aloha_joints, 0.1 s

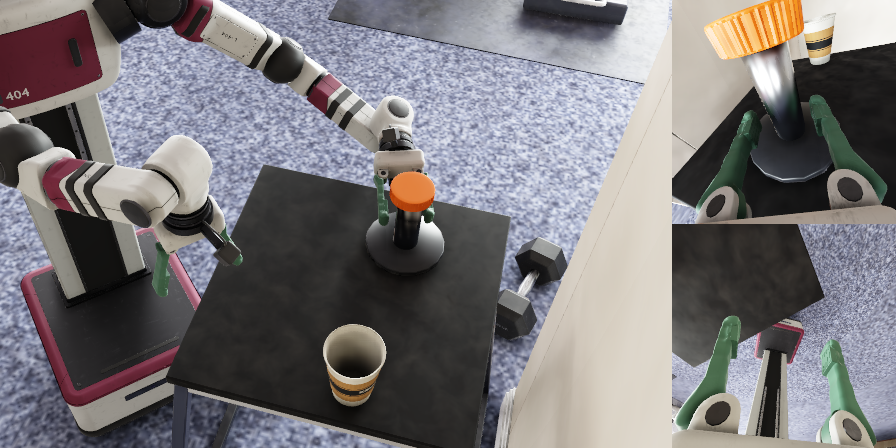R joints 89 -8 28 -164 109 -149, 523 77 954, 0 0 -100, 0 -100 0, 100. L joints 4 48 54 -35 50 -108, 501 463 838, 89 -42 -17, -43 -91 0, 62. Torso joints 671. Camera 1188 -102 1857, -55 34 -77, 50 87 2
[0.065, 0.832, 0.950, -0.603, 0.880, -1.883, 0.62, 1.548, -0.133, 0.496, -2.861, 1.907, -2.598, 1.00, 0.671]

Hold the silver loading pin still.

[0.126, 0.795, 0.897, -0.658, 0.877, -1.876, 0.62, 1.548, -0.133, 0.497, -2.860, 1.908, -2.597, 1.00, 0.671]
